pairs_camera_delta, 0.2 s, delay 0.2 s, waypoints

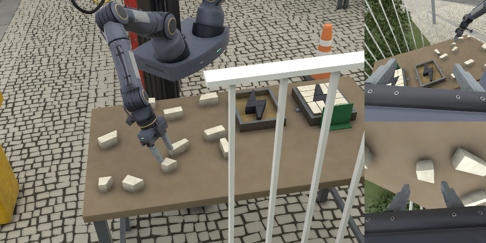R -62 111 1450, 42 82 39, 47 -57 68, 60. L 312 -587 1735, -12 81 -57, -94 10 34, 110. Base. Camera 1052, -7 -79 -61

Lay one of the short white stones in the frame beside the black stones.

R: position x=+7 y=+35 z=+28 rotation rx=-0.1 ry=-0.2 rz=-0.1 | L: position x=+0 y=+0 z=+0 | base forward=+0 left=+0 turn_left=+0.0
